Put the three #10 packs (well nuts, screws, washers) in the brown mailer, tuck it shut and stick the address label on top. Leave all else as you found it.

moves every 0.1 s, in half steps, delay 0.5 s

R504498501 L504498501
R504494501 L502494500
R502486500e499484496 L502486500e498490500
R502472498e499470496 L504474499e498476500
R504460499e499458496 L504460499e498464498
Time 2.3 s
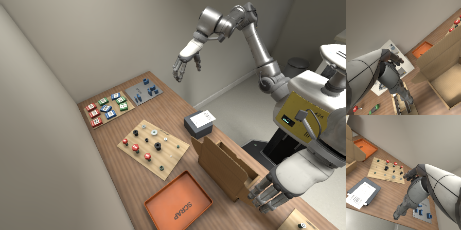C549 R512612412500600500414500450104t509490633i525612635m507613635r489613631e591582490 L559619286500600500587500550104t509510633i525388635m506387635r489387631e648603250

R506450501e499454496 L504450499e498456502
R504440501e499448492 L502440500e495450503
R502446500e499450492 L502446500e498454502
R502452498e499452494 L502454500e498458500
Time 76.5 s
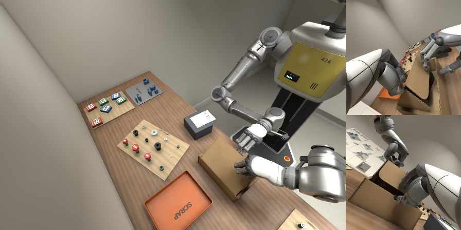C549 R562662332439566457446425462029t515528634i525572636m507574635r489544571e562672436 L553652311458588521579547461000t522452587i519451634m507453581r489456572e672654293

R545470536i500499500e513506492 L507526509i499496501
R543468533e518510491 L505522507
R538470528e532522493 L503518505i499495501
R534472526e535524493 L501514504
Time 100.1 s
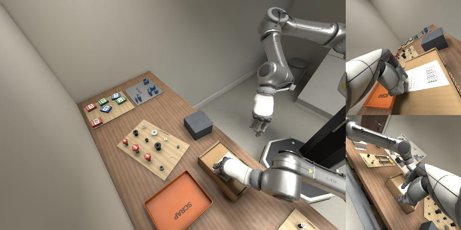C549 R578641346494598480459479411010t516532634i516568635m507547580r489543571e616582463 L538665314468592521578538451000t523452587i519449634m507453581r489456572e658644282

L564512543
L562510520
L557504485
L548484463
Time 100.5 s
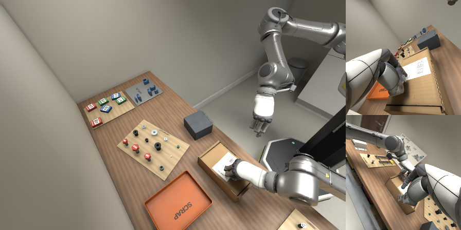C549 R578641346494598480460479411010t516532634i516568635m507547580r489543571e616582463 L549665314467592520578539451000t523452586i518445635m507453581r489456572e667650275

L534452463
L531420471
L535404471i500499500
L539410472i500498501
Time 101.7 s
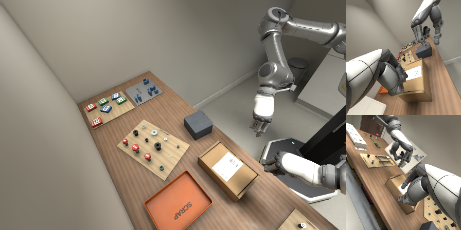C549 R578641346494598480459479411010t516532634i516568635m507547580r489543571e616582463 L574642308468593520578538451000t523452586i519449634m507453581r489456572e682645258

hold
Li500498501
hold
hold
hold
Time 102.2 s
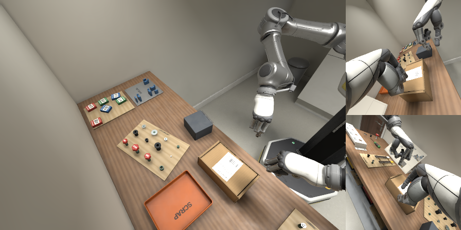C549 R578641346494598480459479411010t516532634i516568635m507547580r489543571e616582463 L575640307468593520578538451000t523452587i519450634m507453581r489456572e683644257

hold
hold
hold
hold
hold
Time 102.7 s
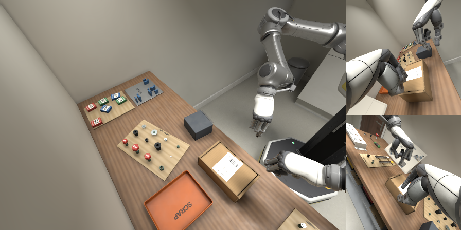C549 R578641346494598480459479411010t516532634i516568635m507547580r489543571e616582463 L575640307468593520578538451000t523452586i519449634m507453581r489456572e683644257

hold
hold
hold
hold
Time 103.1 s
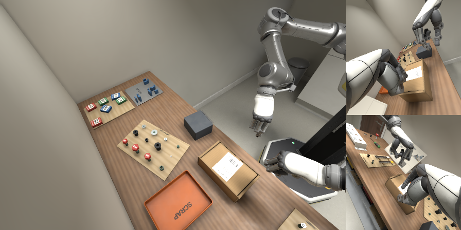C549 R578641346494598480459479411010t516532634i516568635m507547580r489543571e616582463 L575640307468593520578538451000t523452586i519449634m507453581r489456572e683644257

hold
hold
hold
hold
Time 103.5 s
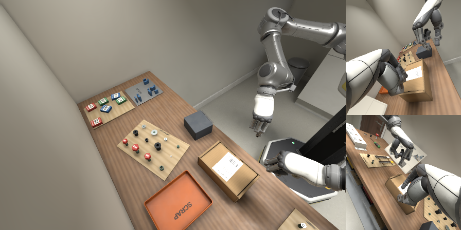C549 R578641346494598480459479411010t516532634i516568635m507547580r489543571e616582463 L575640307468593520578538451000t523452586i519449634m507453581r489456572e683644257

done
